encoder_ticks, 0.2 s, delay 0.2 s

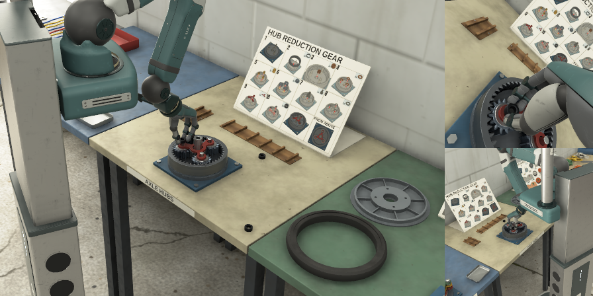R joints -22 68 141 -66 3, 335 130 91, -1 2 -100, 94 34 0, 14, tips 15 31 124, 24 60 126, 6 60 124. Torso joints 872. Base. Camera -263 -1368 1084, 37 76 -54, 91 -42 3
1797,2821,3651,1302,2076,14,15,31,124,24,60,126,6,60,124,872,0,0,2048

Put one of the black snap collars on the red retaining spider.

1796,2832,3643,1299,2076,0,17,41,122,23,55,124,6,57,124,872,0,0,2048
